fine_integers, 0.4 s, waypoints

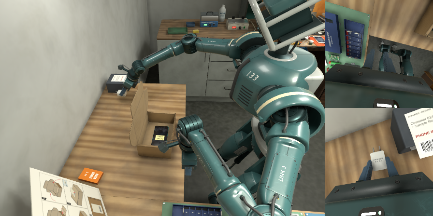R 709 -311 67, 56 -5 -83, -9 -100 0, 37. L 327 252 147, -1 1 -100, 1 -100 -1, 25. Base. Camera 357 690 798, 9 -76 -65, -100 -9 -4
70874,-31076,6660,29752,-1384,9187,3703,32707,25247,14653,-31299,-85,211,2533,0,0,0

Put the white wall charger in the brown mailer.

64779,-30042,11936,29754,-1321,9204,2822,32677,25247,14647,-31301,-83,208,2533,-12,-8,0
